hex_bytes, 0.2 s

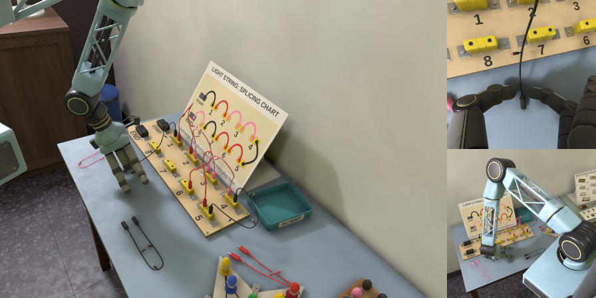R -234 731 826, 44 90 5, 30 -10 -95, 17, tips 0 -22 158, 30 125 157, 0 19 160, -30 125 157. Base. Camera 751, 5 61 79, 100 -9 0

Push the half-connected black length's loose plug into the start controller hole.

7BC7F9888800800800E23800800800800800800800800800800800800800800800
